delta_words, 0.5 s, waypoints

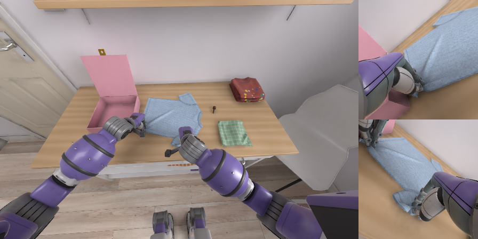R 18 552 253, -1 100 5, -8 -5 100, 0, tips 15 34 123, 21 46 124, 5 43 123, -13 47 122. L -191 551 333, 1 100 8, -10 8 -99, 0, tips 13 -41 125, 21 -49 125, 3 -49 126, -12 -47 121. Base. Head -5 55. Camera 1308, 0 82 57, 100 0 0

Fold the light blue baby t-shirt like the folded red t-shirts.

R right 9 up 12 near 4 ccw 1t506537481i496477487m500491494r500499500 L right 2 up 10 near 15 tipnear 1 ccw 2t508457473i496525486m503515491r500500500 B500500500
